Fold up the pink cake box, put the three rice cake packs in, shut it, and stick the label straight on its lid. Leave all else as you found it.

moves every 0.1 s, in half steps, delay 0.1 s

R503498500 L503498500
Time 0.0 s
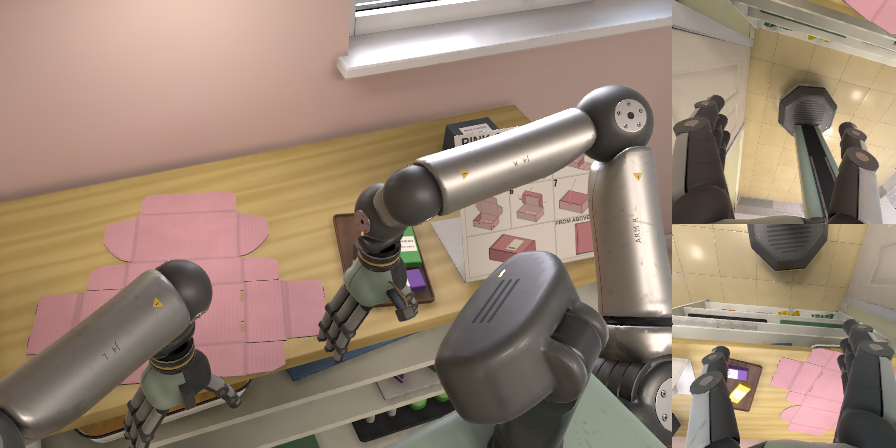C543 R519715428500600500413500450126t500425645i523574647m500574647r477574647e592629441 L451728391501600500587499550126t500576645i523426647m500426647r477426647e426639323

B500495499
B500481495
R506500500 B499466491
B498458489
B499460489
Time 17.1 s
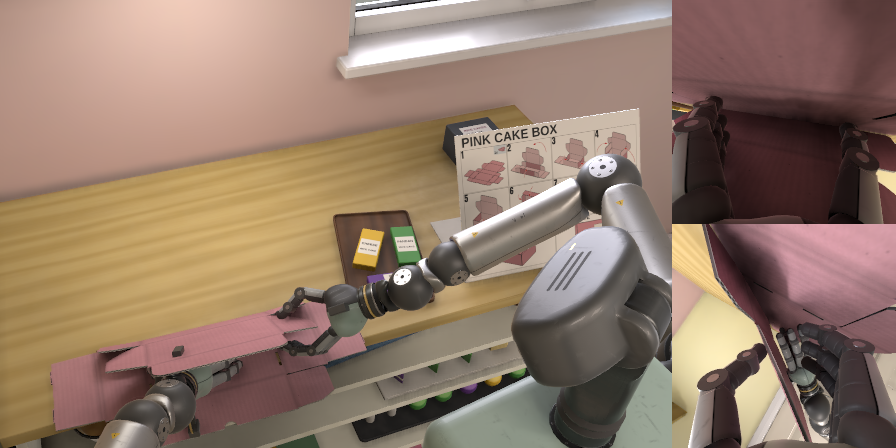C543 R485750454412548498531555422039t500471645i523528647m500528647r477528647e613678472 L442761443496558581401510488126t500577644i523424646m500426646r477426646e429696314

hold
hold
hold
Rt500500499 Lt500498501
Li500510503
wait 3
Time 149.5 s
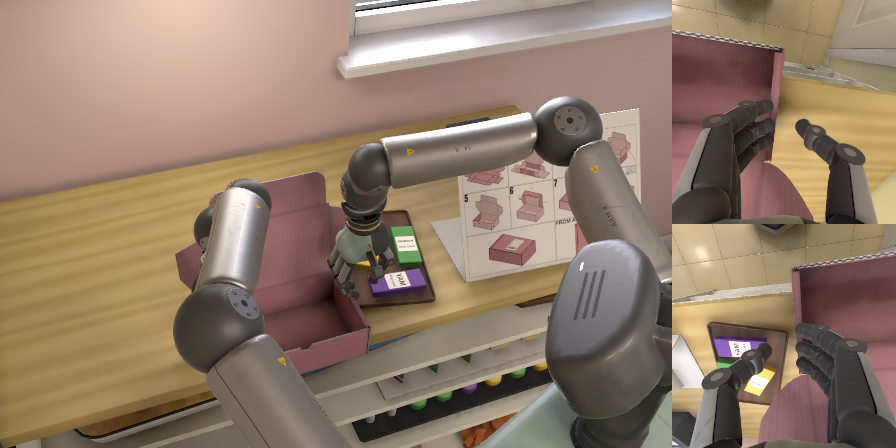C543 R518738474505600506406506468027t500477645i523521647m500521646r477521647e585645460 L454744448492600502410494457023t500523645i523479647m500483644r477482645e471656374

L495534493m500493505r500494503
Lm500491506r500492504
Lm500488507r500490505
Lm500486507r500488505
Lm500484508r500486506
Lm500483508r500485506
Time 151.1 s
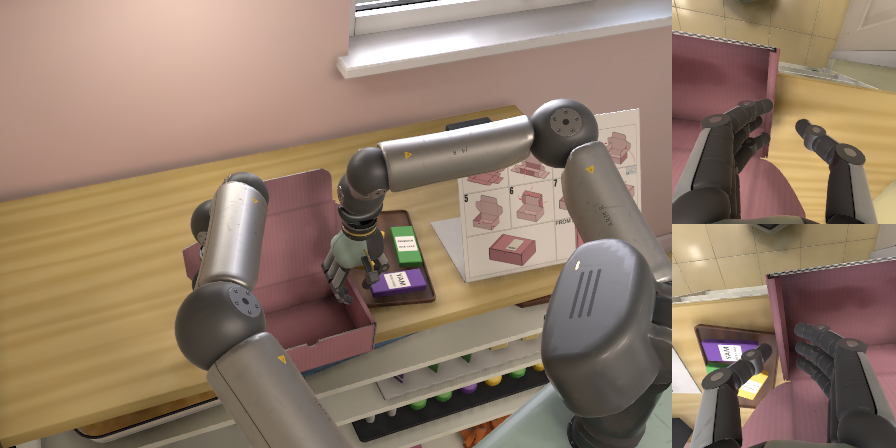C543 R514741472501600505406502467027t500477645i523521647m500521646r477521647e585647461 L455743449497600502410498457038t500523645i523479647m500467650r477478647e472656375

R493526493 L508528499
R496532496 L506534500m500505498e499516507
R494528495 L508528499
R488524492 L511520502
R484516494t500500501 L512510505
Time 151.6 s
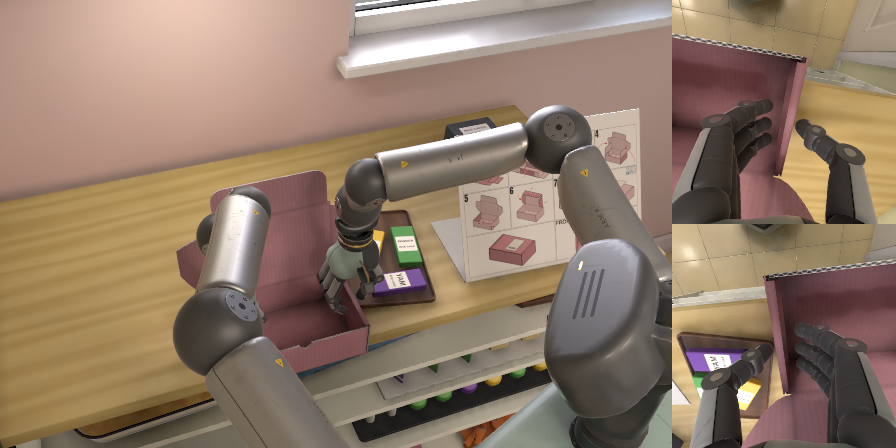C543 R512748471499600504406501467027t500477644i523521647m500521646r477521647e583650463 L458749450499600503410500457027t500523645i523479647m500478647r477479647e470659375

R487502494 L512502505501502501500
R493498496500504503500 L505498510501506501500
R492498501500510503500 L496500520501510499500
R485500508500516500500 L484502536501516499500
R481500510500520500500t500504499 L476502548500520500500t500496499
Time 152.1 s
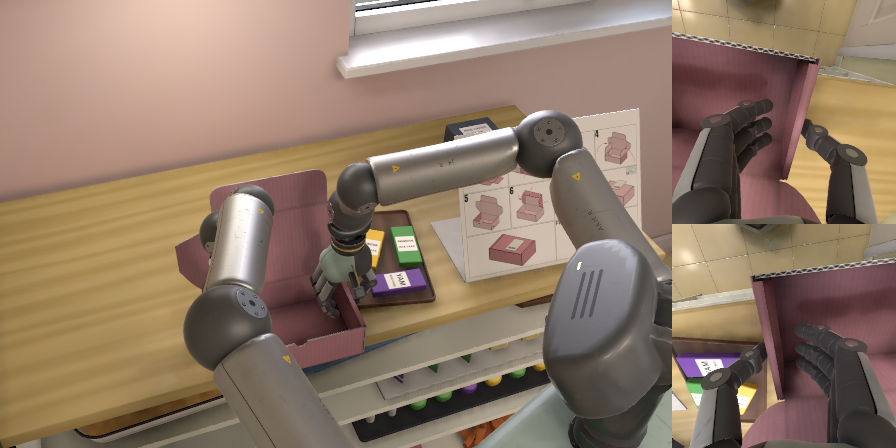C543 R509749471499600504404500472029t500474646i523521647m500521646r477521647e581652462 L458750454499600503408500461030t500526645i523479647m500478647r477479647e473660378

R479500508500520500500t500505499 L475502550500522500500
R482498508500518500500 L480500544503520500500t500495499
R496496504500512503500t500506499 L483498525504514501500
R507496501 L483496504504506501500t500495500
R514488499500500500500t500506499e507490498 L487488494t500495500
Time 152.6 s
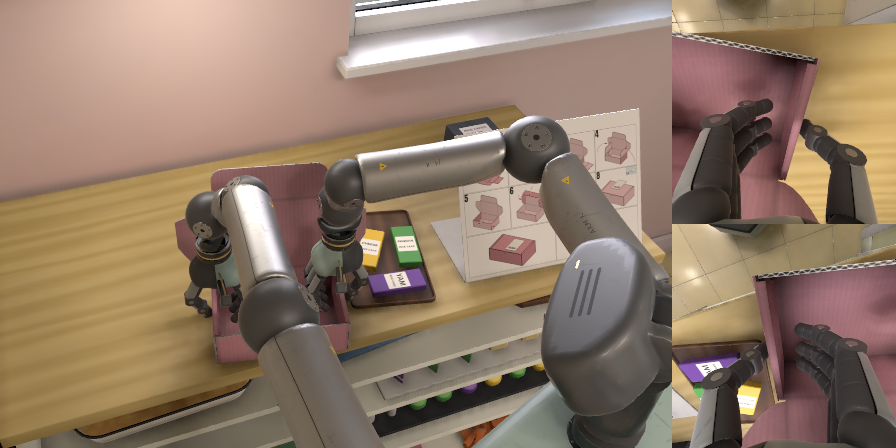C543 R506749474499600504401500486027t500476645i523521647m500521646r477521647e577654461 L451750464499600504403500476028t500524645i523479647m500478647r477479647e486670390

R514480499 L490480491503500500500
R510466498t500499500 L494466492504500498500t500501500
R506458500 L497458495
R504470498t500497500 L500470494
R501488499 L502490494t500502500
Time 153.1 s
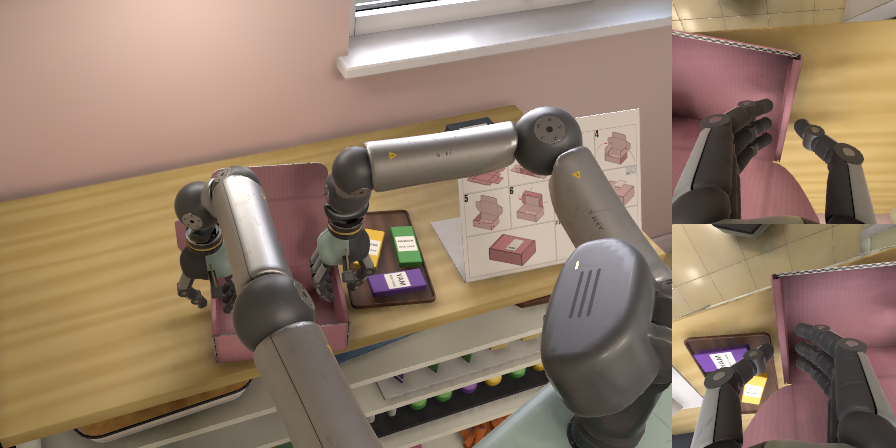C543 R508742474500600504401500486025t500479645i523521647m500521646r477521647e580650461 L448743464500600507403501476026t500522645i523479647m500478647r477479647e485667389

Rt500499500
hold
hold
hold
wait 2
L502498494
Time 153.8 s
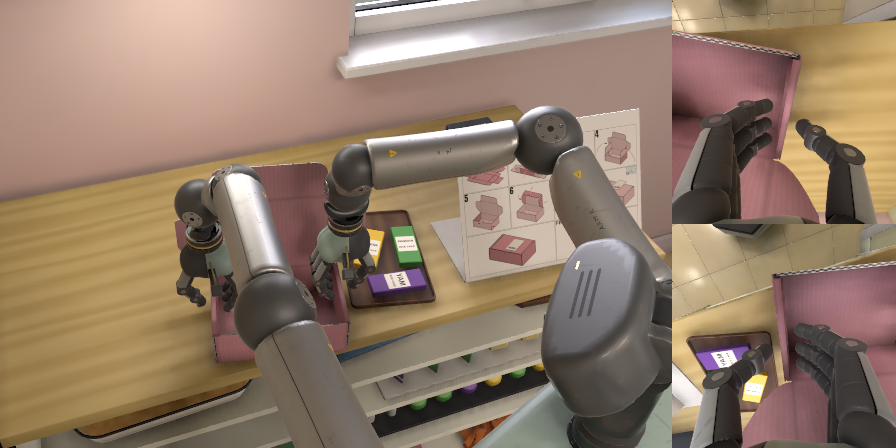C543 R508741474500600504401500486026t500477645i523521647m500521646r477521647e580649460 L449743464500600506403501476027t500523645i523479647m500478647r477479647e485666389

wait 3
R501500496 L502498491
R500500494 L499500489503498500500 B501501498
R497498492500498500500 L498500485 B502502496
R494498489 L496500480500496500500 B503502493
R493498486500496500500 L494500476 B504503491
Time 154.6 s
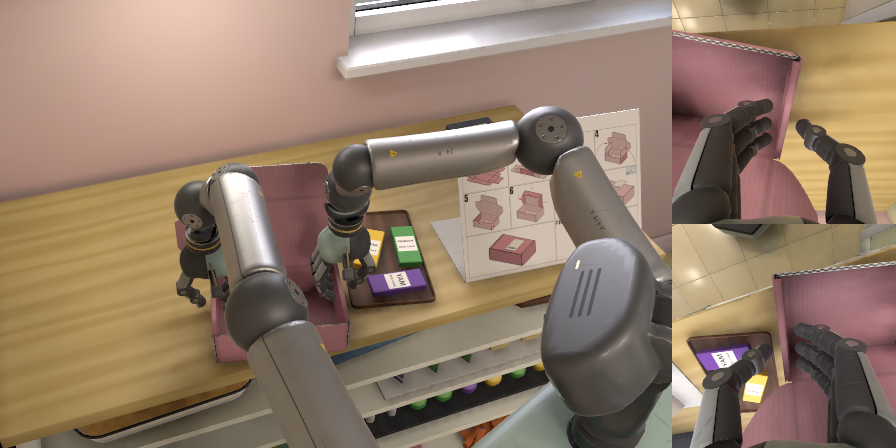C543 R508741474500600504401500486026t500477645i523521647m500521646r477521647e580650460 L449743464500600508403502476027t500523645i523479647m500478647r477479647e482664387

R495498485500496500500 L497500473500496500500 B505504489
R492498482500494500500 L495498469500494500500 B506505488
R490498478500494500500 L492498464500494500500 B507505486
R489500477500494500500 L489498461500494500500 B507506484
R489500477500494500500 L490500459499492499500 B508506482
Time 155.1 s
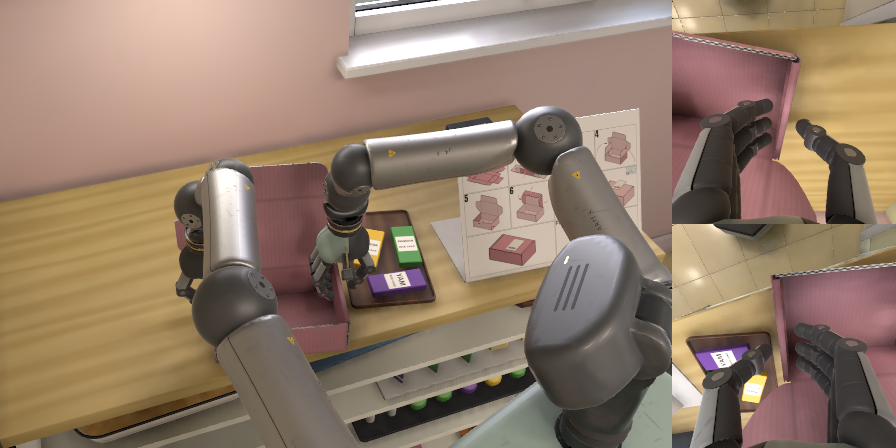C543 R508741474500600503401500486026t500477645i523521647m500521646r477521647e579649460 L449743463500600507403501476027t500523645i523479647m500478647r477479647e472660385

R488498474501492501500 L490498457499492499500 B509507481
R487498472501490501500 L489498455500492500500 B509507480
R485500471500492500500 L489498453500492500500 B509508479
R485498468500492500500 L488498450500490500500 B510508478
R485498468500490500500 L488498450500490500500 B511508477
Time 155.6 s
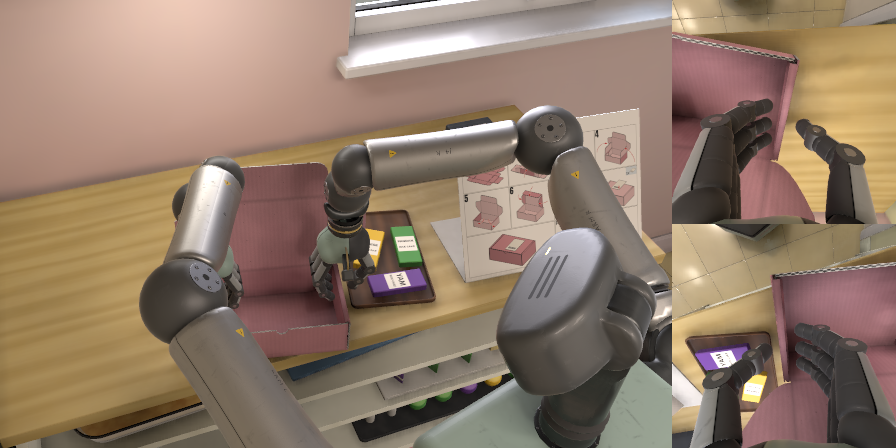C543 R508741474499600504401500486026t500477645i523521647m500521646r477521647e580649460 L448743463500600507403502476027t500523645i523479647m500478647r477479647e458656384

R484500470500490500500e479494487 L488500450500490500500 B511508477
R484500470500490500500 L488498450499492501500 B511509477
R485496468500490500500 L488498447499492501500e472490462 B511509476
R485498468500492500500 L488498450500490500500 B511508476
R485498468500492500500 L488498450499490499500 B510508477
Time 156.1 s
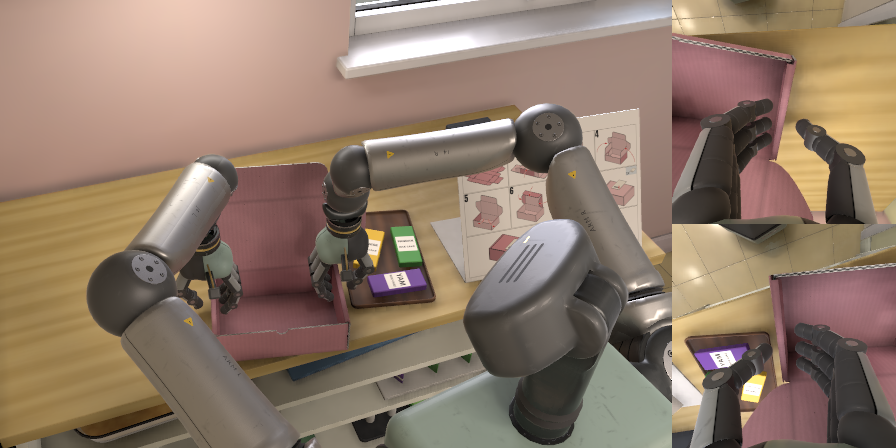C543 R508741474500600504401500485026t500477645i523521647m500521646r477521647e579647459 L448743463499600507403501476027t500523645i523479647m500478647r477479647e444654385

R487500470499490501500 L490498451499490499500 B510508478
R488500471499490501500 L491498452500492500500 B510508478
R487498472500492500500 L492498455500492500500 B510508479
R488498474500492500500 L492498458500492500500 B509508480
R489498477500492500500 L489498461500492500500 B508507482
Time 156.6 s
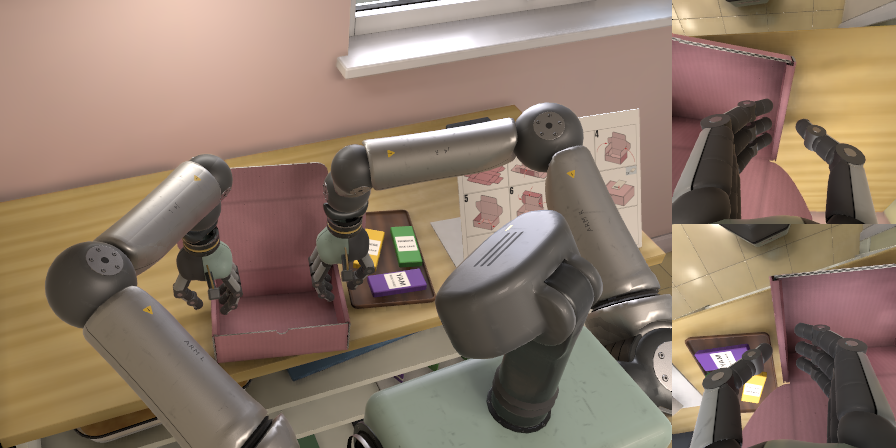C543 R508741474500600504401500486026t500477645i523521647m500521646r477521647e579647459 L448743463500600507403502476027t500523645i523479647m500478647r477479647e432653387

R490498478500494500500 L492496464499494501500 B508506483
R493498478500494500500 L495496466499494501500 B507505484
R495500482500494500500 L495498472500494500500 B506505486
R495500485 L496498475500494500500 B506504488
R495498485500496500500 L496498478 B505504490
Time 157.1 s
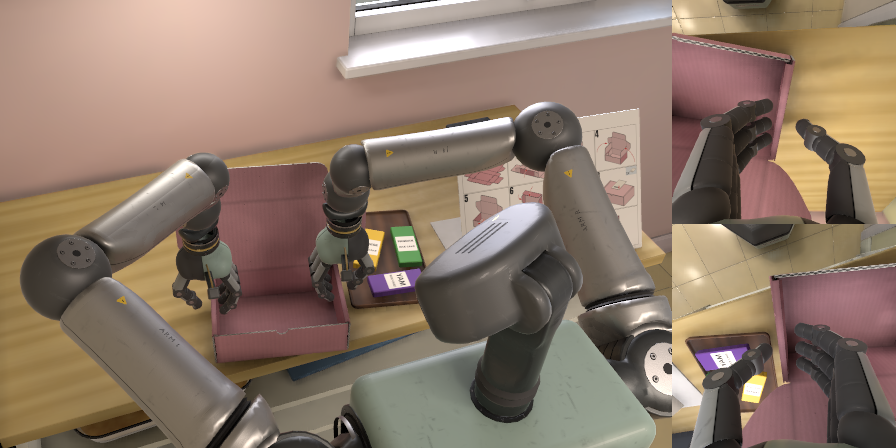C543 R508741474500600504401500486026t500477645i523521647m500521646r477521647e578647459 L448743463500600507403502476027t500523645i523479647m500478647r477479647e425654390

R496498489 L499498483500498500500 B503503493
R499498492499498501500 L501498487500498500500 B502502494
R501498493 L501496490 B502501496
hold
hold
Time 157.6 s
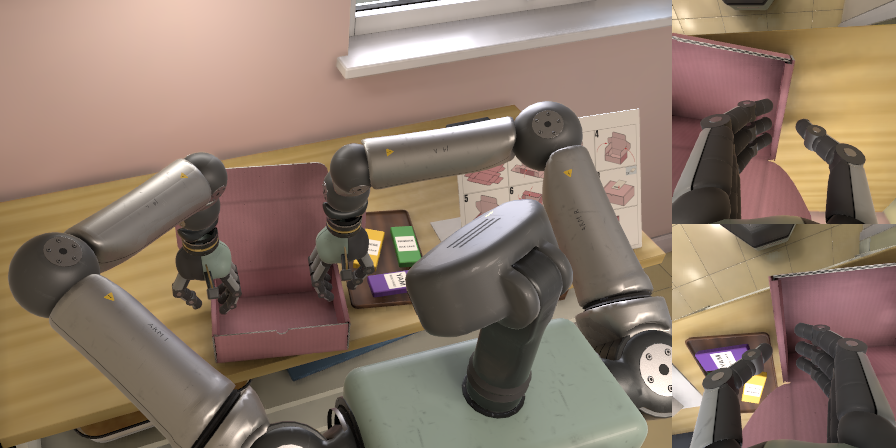C543 R508741474499600504401500486026t500477645i523521647m500521646r477521647e579647459 L448743463500600507403502476027t500523645i523479647m500478647r477479647e422654392

L501500499
hold
hold
hold
R514482502496512507500t500496500i500504500m500504500r500504500 L515496498506502500500t500503500i500497500m500497500r500496500
R530460505491528516500t500492500i500508500m500507500r500507500 L531494492513504501500t500507500i500493500m500494500r500493500
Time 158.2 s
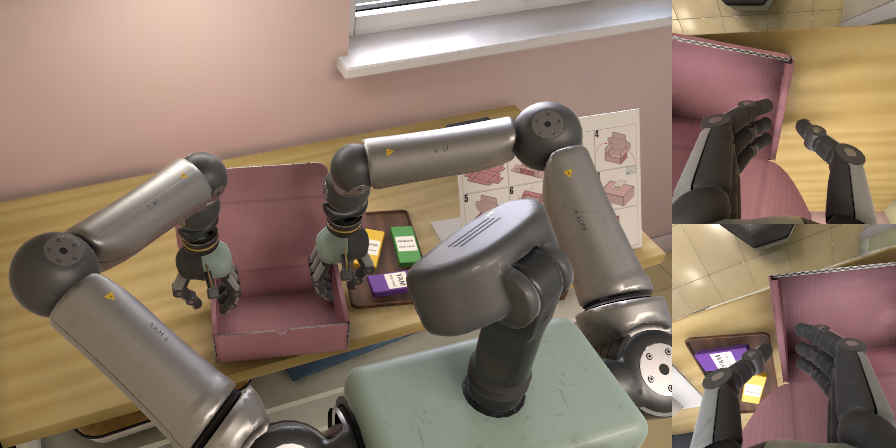C543 R508741474499600503401500486026t500477645i523521647m500521646r477521647e578647459 L448743463500600507403502476027t500523645i523479647m500478647r477479647e422654392

R549434508485546529500t500492500i500508500m500508500r500508500 L547490489521506500500t500510500i500490500m500490500r500490500
R560418510480560538500 L559488488527508500500t500509500i500491500m500491500r500491500
R564410512477566541500e660520506 L562488488528508501500
R560408513474568541500r500501500e654528492 L559492488527508500500
R549410511471566541500e638538483 L548494491521506500500
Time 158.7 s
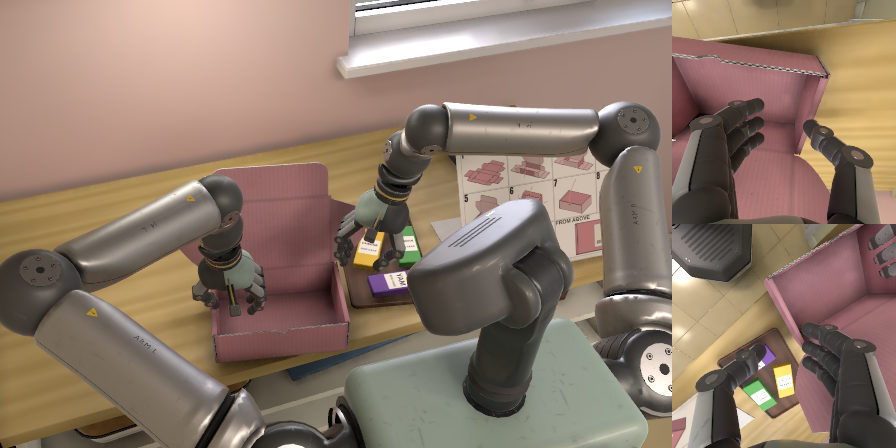C543 R519723477471596496409474532042t500470645i523529647m500529646r477529647e613649463 L460741461501596527402506482047t500533645i523468647m500468647r477468647e417655385

R539416513467564540500e618544479 L539496495514506499500t500501500
R517426523463558536500e580542485 L527506503
R494438537457552531500e537536498 L516520509497500500500
R467448564443546525500e487530518 L509536514492498501500
R450452587432538523500e450526533 L507548517492500501500
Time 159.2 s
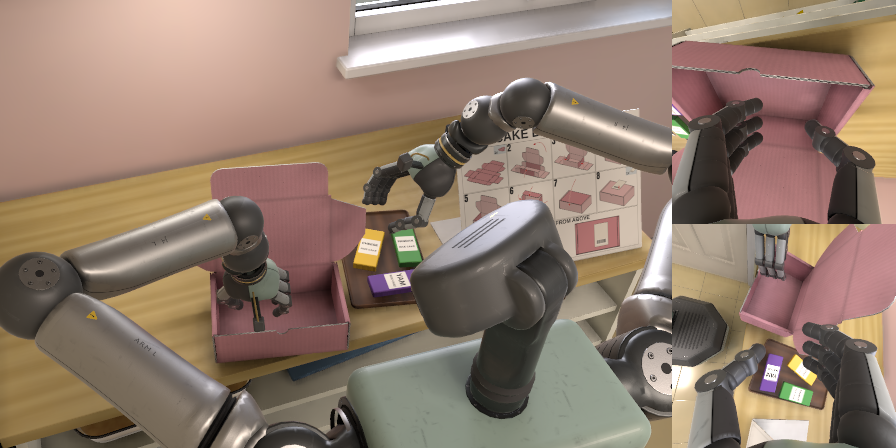C543 R526702483437578495455469584043t500469645i523529647m500530646r477530647e640659459 L470742461502593537401507487049t500534645i523467647m500467647r477467647e418656386

R438460594432532520500 L503556518492500501500
R433468588439528515500e401532543 L502558515492500501500
R435482555458518511500e409532534 L502552510494500500500
R442496521479508506500e429528523 L502544504497500500500
R447512493495504503500e449530516 L501536496
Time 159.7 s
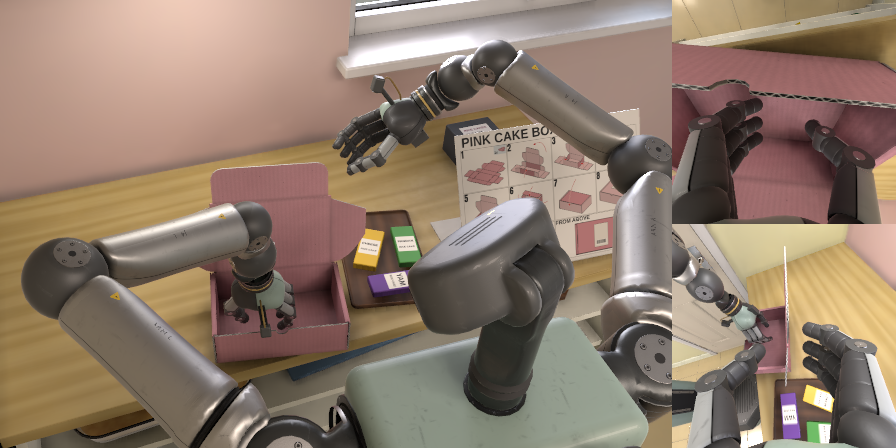C543 R510692505422558475483518597043t500469645i523529647m500530646r477530647e620667468 L471757466501596529401506486049t500534645i523467647m500467647r477467647e422662397

R448528481499502501500e454544516 L501532490
R458534481e462542512 L501524490
R468530488e474534509 L499528489
R483518495 L498526490497500503500i500498502
R494506498
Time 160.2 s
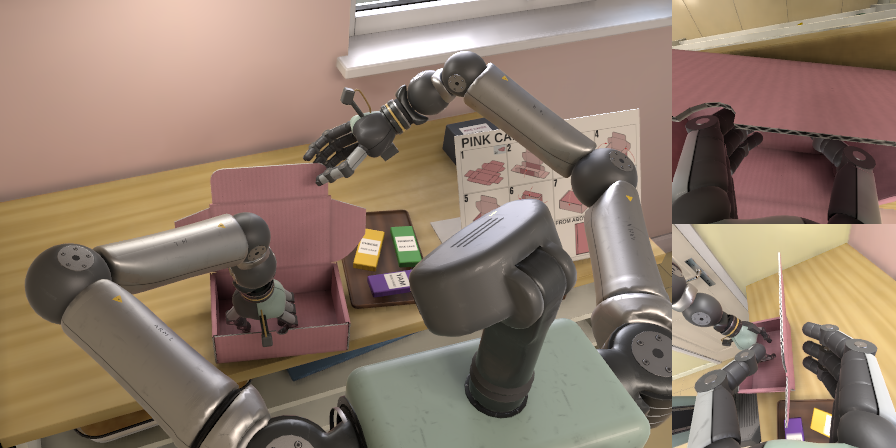C543 R497698502421556475484521596043t500469645i523529647m500530646r477530647e610676472 L472761466502595530401507485049t500534645i523469645m500467647r477467647e421665398

Li500497503
Lt500501500
Li500496504
hold
R500498500
R499498501 Li500495505
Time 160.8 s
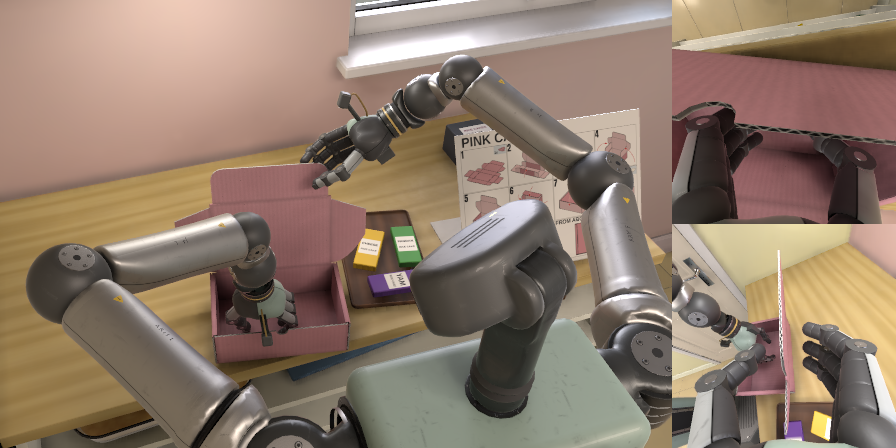C543 R497699502421556475484521596043t500469645i523529647m500530646r477530647e609677472 L472762466503596529401507485050t500534645i523469645m500467647r477467647e421665398

Lt500501501
Li500494505
Li500493504
Li500492504
Rt500503500i500497500m500497500r500497500
Rt500505500i500495500m500495500r500495500 L496528489499500504500i500491504
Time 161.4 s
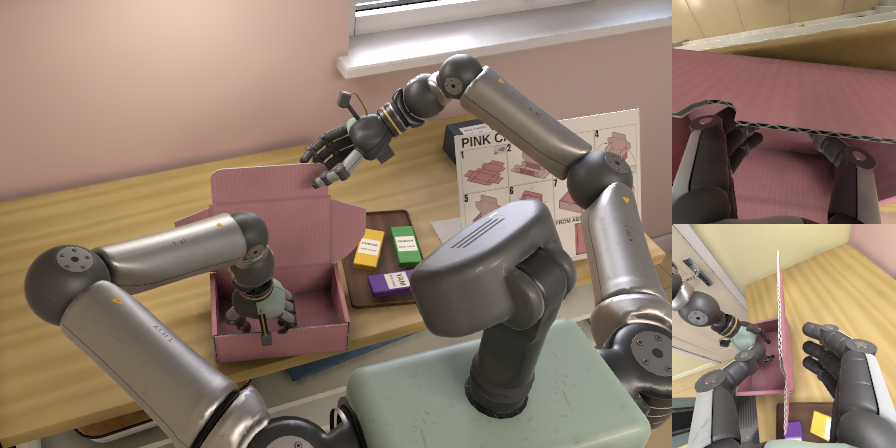C543 R497699502421556475484521596043t500469645i523529647m500530646r477530647e609676472 L472761466504596529401508485050t500535645i523469646m500467647r477467647e421665397

Ri500495500r500495500
Rt500505500i500495500m500495500r500495500 L498528490500502503500i500490504
R497500497t500505500i500495500m500496500r500495500 L498528490499502501500
R497500497503500500500t500505500i500495500m500496500r500495500 Li500490503
Rt500505500i500495500m500496500r500495500
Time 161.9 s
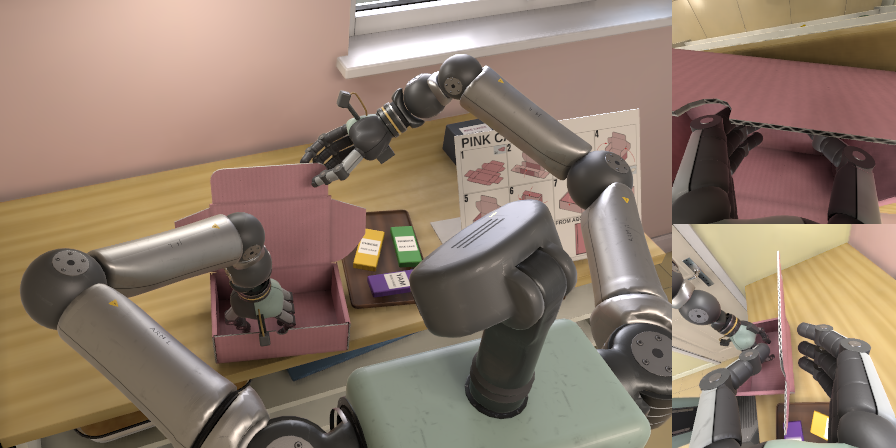C543 R496699502421556475484521596031t500475645i523523647m500524646r477523647e609677472 L471761466505596529402510486049t500534645i523469647m500467647r477467647e420665396

R499498499t500505500i500495500m500496500r500495500 Lt500503500i500490502
R500498497504500501500t500504500i500495500m500496500r500495500
R501498493511498502500t500504500i500495500m500496500r500495500 Li500489502
R502498486529500504500t500504500i500495500m500496500r500495500 Lt500504501
R503496476552500508500t500504500i500495500m500496500r500495500
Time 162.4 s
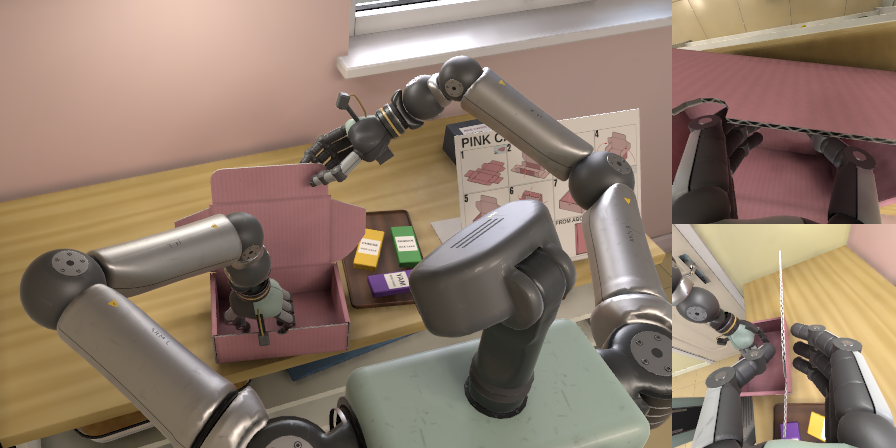C543 R496699501421557477483516597019t500481645i523516647m500518646r477516647e610677472 L471761466505596529402510486048t500533644i523468647m500467647r477467647e420665396

R507498468569500513500t500504500i500495500m500496500r500495500e573522490 Lt500505501
R508502464575498515500t500504500i500495500m500496500r500495500e574520486
R506508463577498515500t500504500i500497500m500496500r500495500
R506514463580500515500t500499500i500499499m500495500r500495500 Lt500505502
R506522466579502514500t500499500r500495500 Lt500506502i500488503
